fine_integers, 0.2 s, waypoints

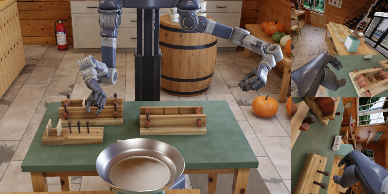R 567 -269 131, 59 -34 -74, 49 87 -1, 17, tips 15 25 124, 15 69 126, 6 43 74, -9 40 65, -21 39 59. L 479 420 211, -1 -78 -62, -100 0 1, 31, tips 15 -24 125, 24 -69 125, 6 -70 125, -10 -40 66, -21 -40 59. Base. Camera 2015 -79 895, -90 3 -43, 3 100 0
56656,-26905,13052,6120,23328,-2510,1670,1482,2454,12447,1501,6905,12585,649,4341,7421,-948,3973,6550,-2112,3902,5917,47867,42045,21130,16788,-16819,8074,3074,1488,-2394,12452,2351,-6942,12511,650,-6995,12513,-975,-3995,6623,-2122,-3955,5921,0,0,0

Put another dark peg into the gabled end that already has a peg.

57360,-28420,11139,6193,23503,-2423,1656,1499,2408,12436,1485,6895,12580,567,4363,7344,-952,3978,6550,-2096,3895,5915,47857,42074,21121,16786,-16814,8070,3080,1500,-2402,12453,2305,-6986,12510,719,-7045,12504,-980,-3992,6596,-2097,-3958,5906,-26,-19,-1
